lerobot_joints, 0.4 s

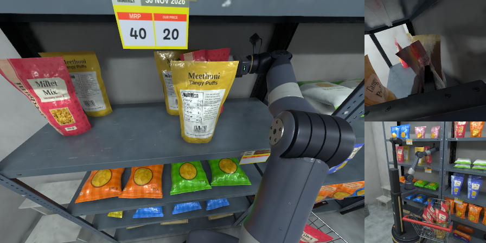R joints 6 35 38 86 97 -74, 577 171 1491, 0 100 -10, 100 0 0, 2. Torso joints 577. Base. Head 13 38. Camera 26 174 1616, 77 18 -61, 23 -97 0
{"j1.pos": 5.7, "j2.pos": 35.4, "j3.pos": 37.8, "j4.pos": 86.2, "j5.pos": 96.8, "j6.pos": -74.0, "grip.pos": 2, "t1.pos": 576.7, "forward.pos": 0.0, "left.pos": 0.0, "turn_left.pos": 0.0, "pan.pos": 13.5, "tilt.pos": 37.6}

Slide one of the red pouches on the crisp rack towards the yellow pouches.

{"j1.pos": 7.0, "j2.pos": 35.8, "j3.pos": 37.5, "j4.pos": 86.9, "j5.pos": 97.9, "j6.pos": -74.1, "grip.pos": 0, "t1.pos": 576.8, "forward.pos": 0.2, "left.pos": -0.2, "turn_left.pos": 0.0, "pan.pos": 13.3, "tilt.pos": 37.6}
